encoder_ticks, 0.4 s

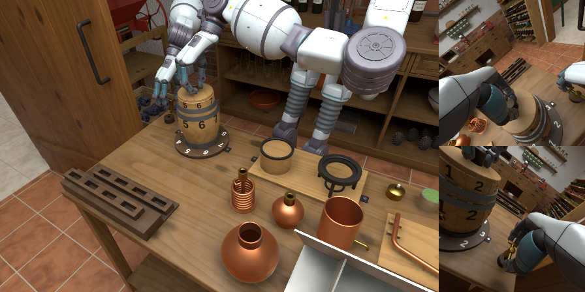R joints 36 62 -59 112 27 -40 43, 583 -264 99, 11 3 -99, 94 33 11, 49, tips 21 23 153, 34 93 155, 9 93 154. L joints 61 24 -75 114 22 -97 81, 577 -71 233, 0 -1 -100, -100 -8 0, 15, tips 22 -36 153, 30 -74 155, 5 -69 154. Torso joints 568. Base. Camera 996 644 654, -44 -63 -64, -79 61 -6
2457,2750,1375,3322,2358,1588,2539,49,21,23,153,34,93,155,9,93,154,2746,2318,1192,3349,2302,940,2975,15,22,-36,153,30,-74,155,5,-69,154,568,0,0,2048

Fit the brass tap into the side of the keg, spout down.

2236,2740,1523,3367,2002,1717,2749,35,22,37,151,33,85,154,9,87,152,2746,2317,1191,3349,2301,939,2975,1,24,-50,149,29,-65,151,6,-66,153,568,0,0,2048
